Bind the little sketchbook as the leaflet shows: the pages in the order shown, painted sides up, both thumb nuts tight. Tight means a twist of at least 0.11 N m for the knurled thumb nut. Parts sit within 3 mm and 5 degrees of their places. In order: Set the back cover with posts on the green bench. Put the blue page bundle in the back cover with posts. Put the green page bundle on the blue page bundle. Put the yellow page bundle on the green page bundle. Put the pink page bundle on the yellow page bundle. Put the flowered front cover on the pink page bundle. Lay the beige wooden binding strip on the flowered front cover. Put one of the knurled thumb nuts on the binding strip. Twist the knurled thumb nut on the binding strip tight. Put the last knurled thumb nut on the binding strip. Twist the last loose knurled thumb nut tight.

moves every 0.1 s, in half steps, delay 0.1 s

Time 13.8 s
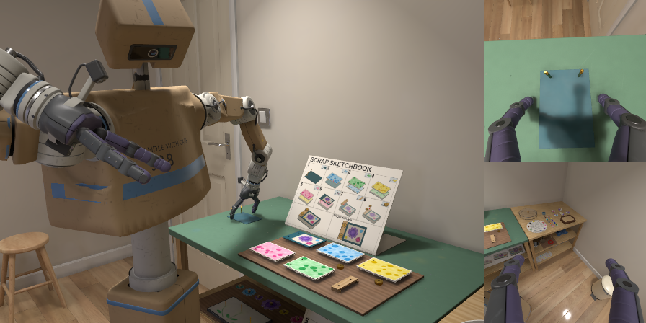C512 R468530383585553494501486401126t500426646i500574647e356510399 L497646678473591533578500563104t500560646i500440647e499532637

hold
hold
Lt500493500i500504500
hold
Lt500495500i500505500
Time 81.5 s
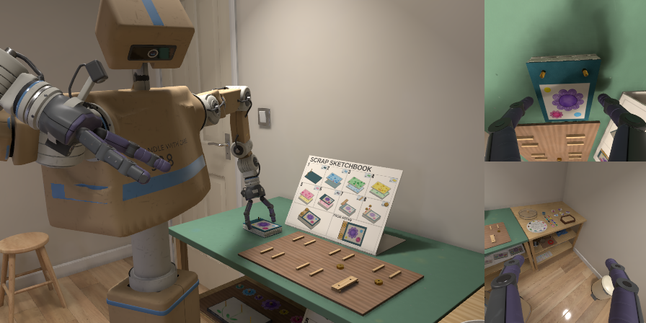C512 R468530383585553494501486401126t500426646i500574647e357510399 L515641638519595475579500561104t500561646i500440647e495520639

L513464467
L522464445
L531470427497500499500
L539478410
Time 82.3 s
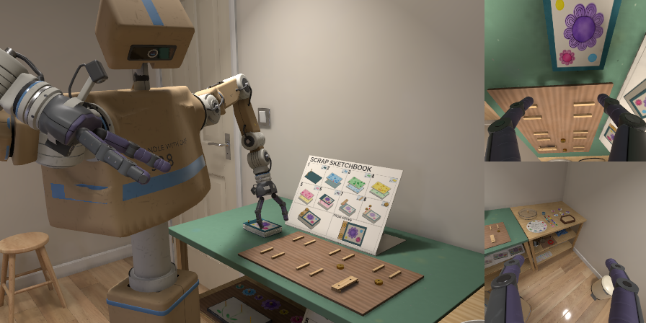C512 R468530383585553494501486401126t500426646i500574647e357510399 L527632610521594473579500561103t500560646i500440647e495514638

L544498399497498499500
L543496401497498499500
L544496399496500497500
L542496399498500496500
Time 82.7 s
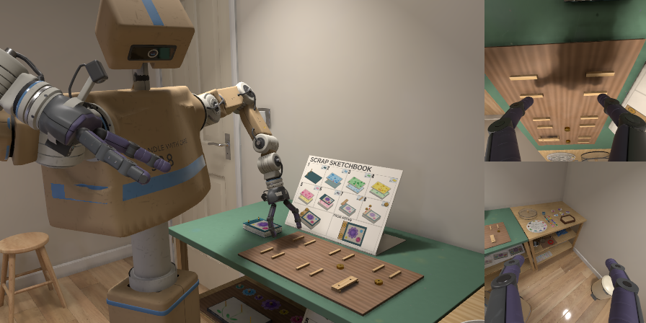C512 R468530383585553494501486401126t500426646i500574647e357510399 L536632591522593472579501562103t500560646i500440647e498522638

L541498400
L541496398497498499500
L542496399496498497500
L541496398
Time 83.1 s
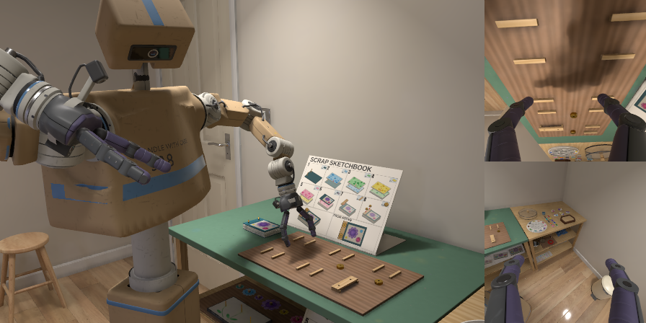C512 R468530383585553494501487401126t500426646i500574647e357510399 L546632567523592470578501562103t500560646i500440647e508543630

L542498399499500498500e555566431
L543496401498500496500
L541496400
L538496404497498499500
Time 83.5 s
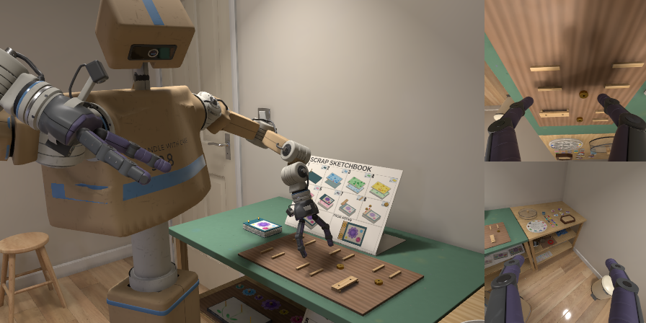C512 R468530383585553494501487401126t500426646i500574647e356510399 L556632546525591468578500562103t500560646i500440647e519555615

L539498406497498499500
L535500416498500496500
L529500431
L521500447
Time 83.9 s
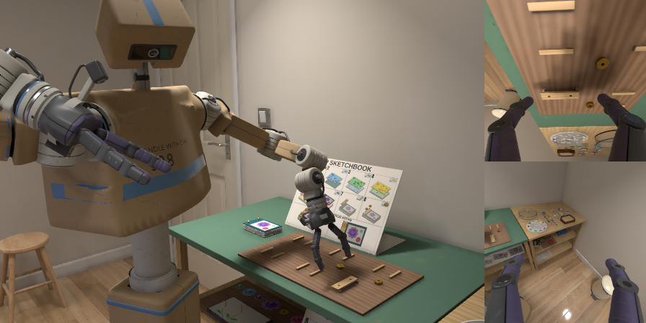C512 R468530383585553494501487401126t500426646i500574647e356510399 L563632529526591467578501563103t500560646i500440647e525560602

L516502464
L511502477
L506500488
hold
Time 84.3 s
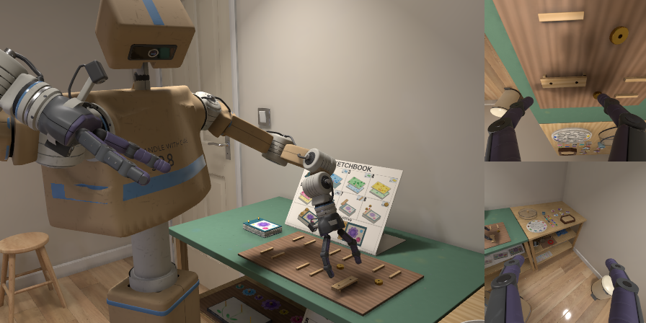C512 R468530383585553494501487401126t500426646i500574647e356510399 L567633519526591467578500563103t500560646i500440647e528562592

hold
hold
L498498501
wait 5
L497504504
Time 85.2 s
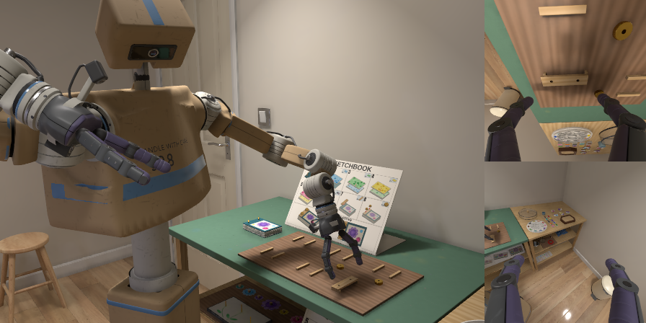C512 R468530383585553494501487401126t500426646i500574647e356510399 L567633519527591467578500563103t500560646i500440647e528562592

L497512504
L495522504
L495530504
L495532504
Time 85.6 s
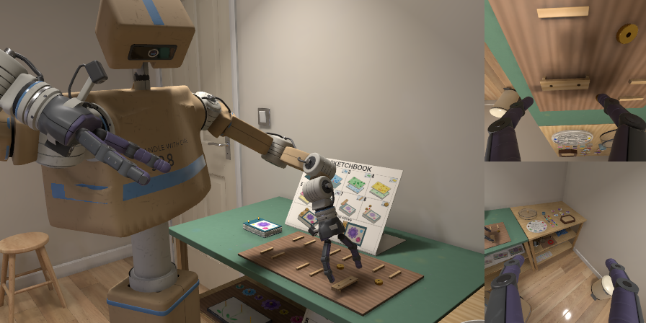C512 R468530383585553494501487401126t500426646i500574647e356510399 L567637519526591467578500563103t500560646i500440647e527564592

L497528504
L497522504
L498516501
L498510501
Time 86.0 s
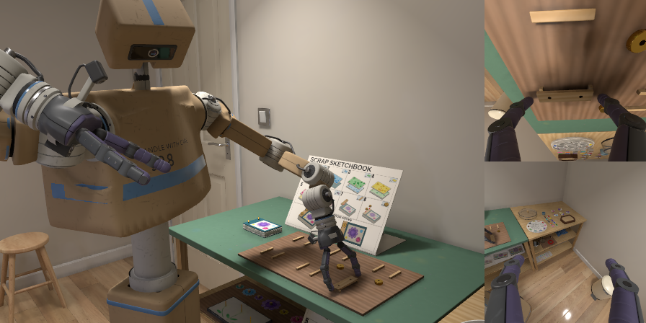C512 R468530383585553494501487401126t500426646i500574647e356510399 L566643520526591467578500563103t500560646i500440647e526566592

L498504501
hold
hold
L499498503t500495500i500506500
Lt500488500i500512500
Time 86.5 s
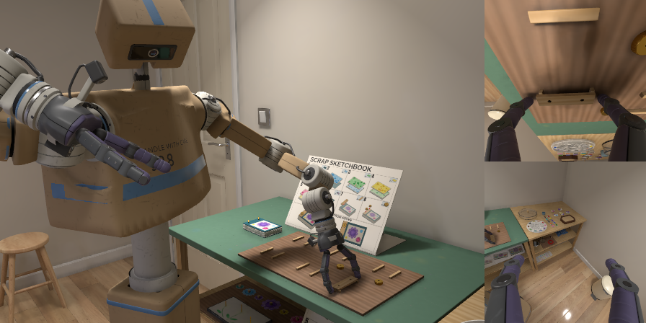C512 R468530383585553494501487401126t500426646i500574647e356510399 L566644519527591467578500563103t500560646i500440647e525567592

hold
Lt500501500i500503500
Lt500499501i500506501
Lt500494501i500512501
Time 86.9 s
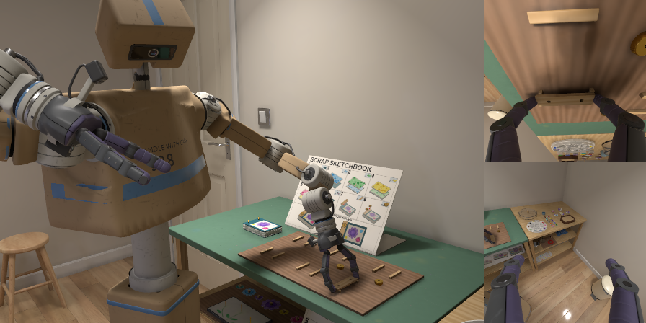C512 R468530383585553494501487401126t500426646i500574647e356510399 L566644520527591467578500563088t500553646i500448647e525567592

Lt500493500
Lt500489499i500514499
hold
Li500514499
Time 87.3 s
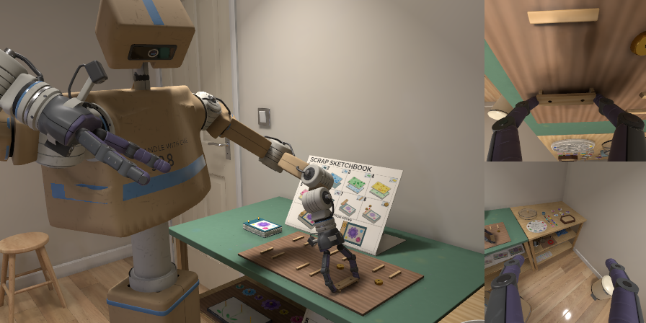C512 R468530383585553494501487401126t500426646i500574647e356510399 L566644520527591467578500563085t500552646i500451647e525567592

hold
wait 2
L499498503
hold
hold
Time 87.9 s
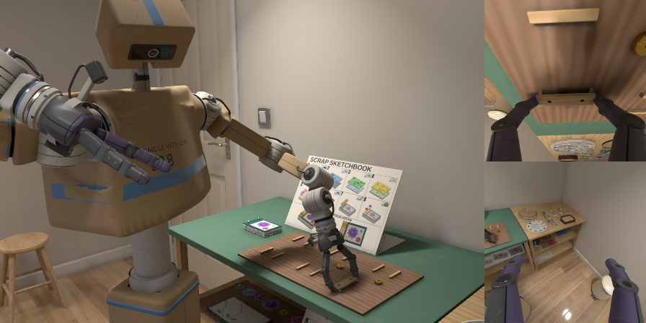C512 R468530383585553494501487401126t500426646i500574647e356510399 L566644520527591467578500563085t500552646i500450647e525567592

L499494503
L498486505
L494474512
L490462520
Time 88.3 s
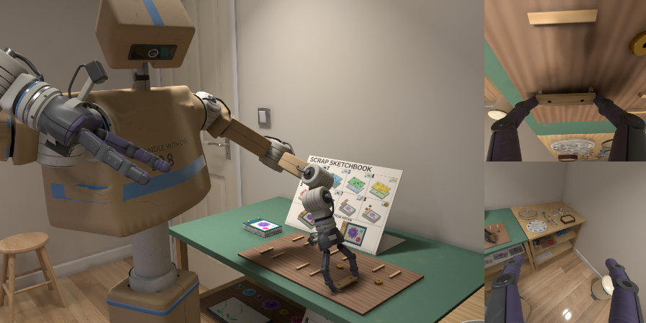C512 R468530383585553494501487401126t500426646i500574647e356510399 L566643520527591467578500563085t500552646i500450647e526566592

L484454536
L477452553
L466462572
L460474586
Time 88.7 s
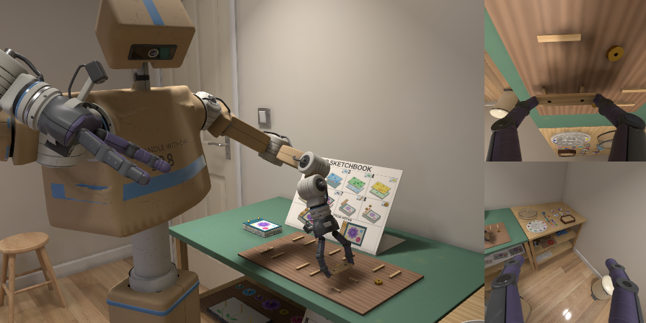C512 R468530383585553494501487401126t500426646i500574647e356510399 L562633529527590467578499563085t500552646i500450647e523560604

L455486595
L453494605
L453498605498502501500
L453498605
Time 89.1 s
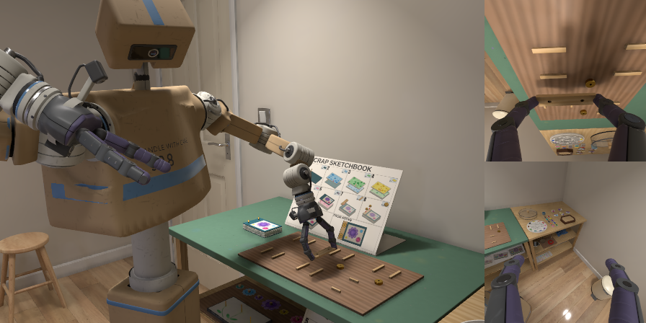C512 R468530383585553494501487401126t500426646i500574647e356510399 L554631546527591467578499563085t500552646i500450647e516554618

L452498603
L451498606
L451498601
L452498603
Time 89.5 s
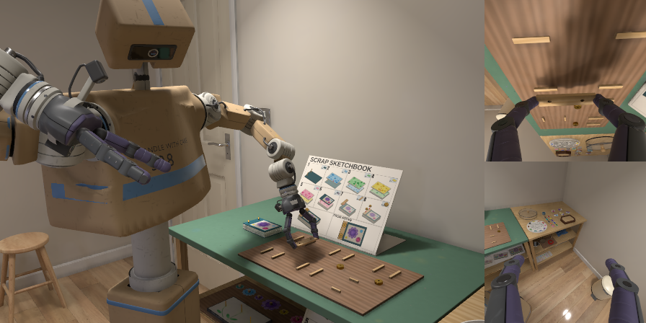C512 R468530383585553494501487401126t500426646i500574647e356510399 L545631568527591467578500562085t500552646i500450647e505538633

L452498603500502500500
L454498602
L452498603e478442504
L452498603e479454503
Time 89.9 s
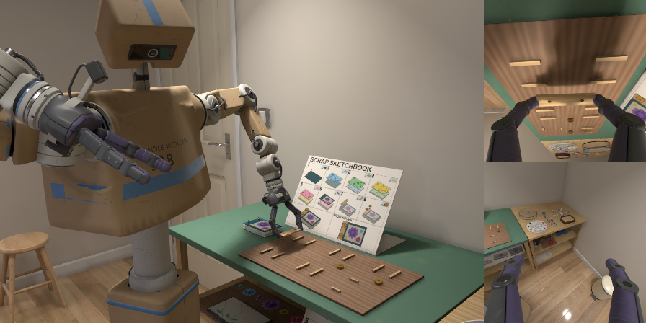C512 R468530383585553494501487401126t500426646i500574647e357510399 L535631589526591467579500562085t500552646i500451647e498520638

L454498602
L452498603
L452498603
L452498603
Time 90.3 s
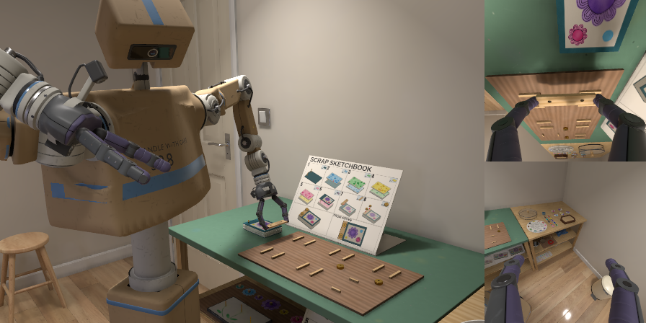C512 R468530383585553494501487401126t500426646i500574647e356510399 L523631614526591467579500562085t500552646i500451647e495511638

L451498601500502500500
L453500601
L458502592
L462504583
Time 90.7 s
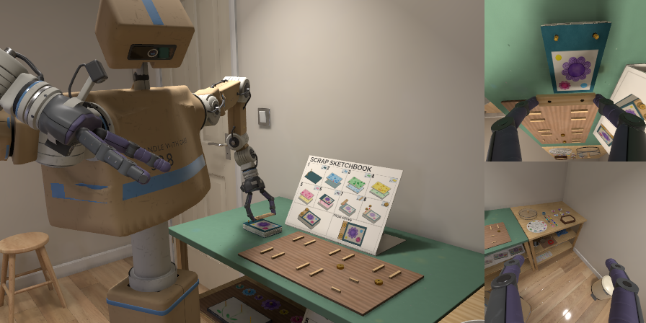C512 R468530383585553494501487401126t500426646i500574647e356510399 L514631635525591466579500561085t500552646i500450647e494515639

L469506564
L477508549
L485506529
L492504515
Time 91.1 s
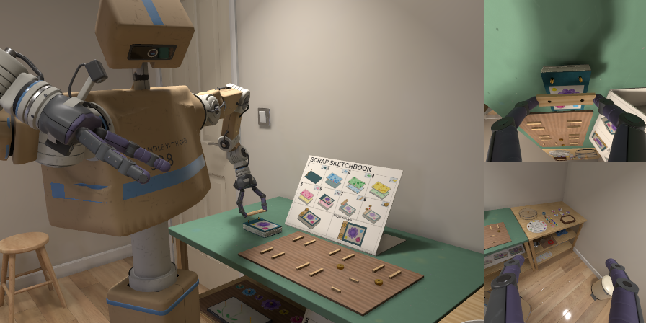C512 R468530383585553494501486401126t500426646i500574647e356510399 L508632647525591466580500561085t500552646i500451647e493522640

L496502506
hold
hold
hold
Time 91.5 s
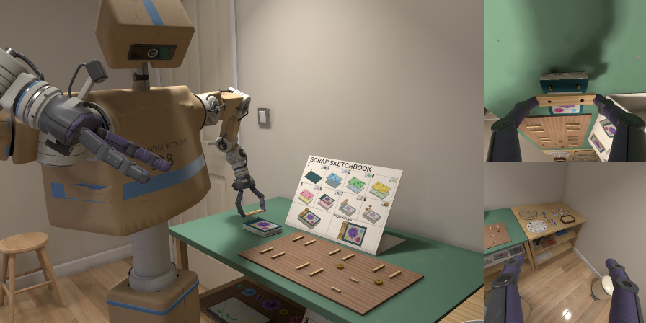C512 R468530383585553494501486401126t500426646i500574647e356510399 L507633649526591466579500561085t500552646i500451647e493525640

hold
hold
L499496498
L498496496
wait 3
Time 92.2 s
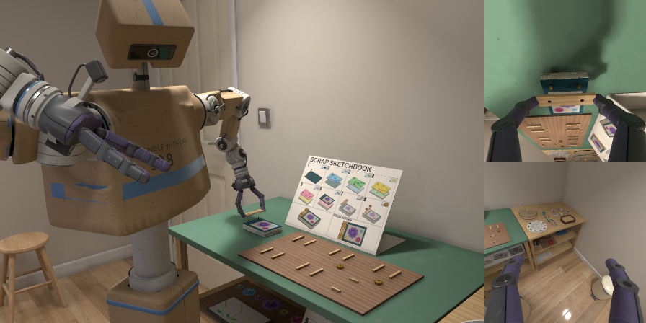C512 R468530383585553494501486401126t500426646i500574647e357510399 L507633649526591466579500561085t500552646i500451647e493524640

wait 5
L500500500
L499504498501500502500
L499510498502500504500
L498512496
L501512497503500501500
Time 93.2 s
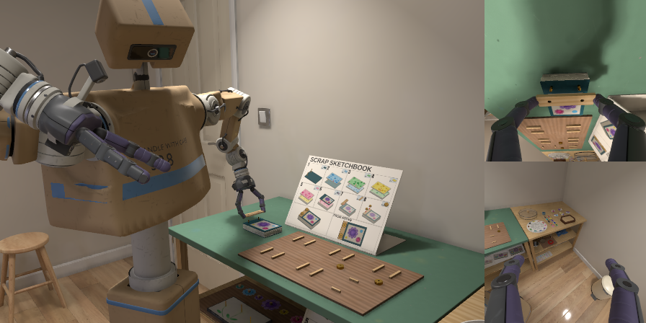C512 R468530383585553494501486401126t500426646i500574647e356510399 L507635649524591467579501561085t500552646i500451647e494525640

L499512498503500501500
L499510498
L499506498
L500506500
